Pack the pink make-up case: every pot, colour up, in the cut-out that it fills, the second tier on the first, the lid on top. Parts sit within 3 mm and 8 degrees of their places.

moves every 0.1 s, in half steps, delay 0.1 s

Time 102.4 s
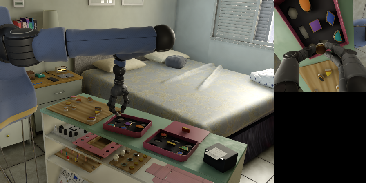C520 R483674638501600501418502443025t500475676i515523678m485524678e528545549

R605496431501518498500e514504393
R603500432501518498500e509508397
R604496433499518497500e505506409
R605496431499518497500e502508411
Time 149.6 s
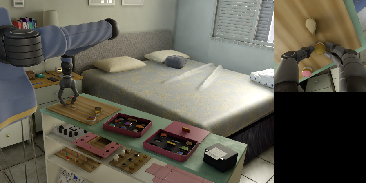C520 R388687699500600500405500469033t500470677i515525678m485526678e462550639

Rt500509498i500498499m500494499
Rt500510498i500497499m500493499
Ri500496498
R498496499i500495498m500493498
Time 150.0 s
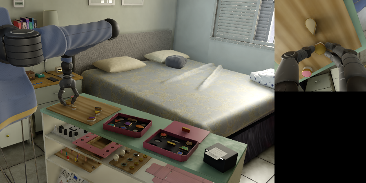C520 R388687699500600500405500469030t500472677i515525678m485525678e462551639

R498484499
R498470499m500492498
R511454492
R529444484t500509497e528458479
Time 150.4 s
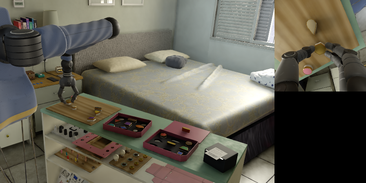C520 R389682699500600500405500469030t500472677i515524678m485525678e464547637

R550450473500502500500
R566464464498504499500i500495499
R586480454498506499500i500494498
R600490448t500510497i500493498m500491497e576488437
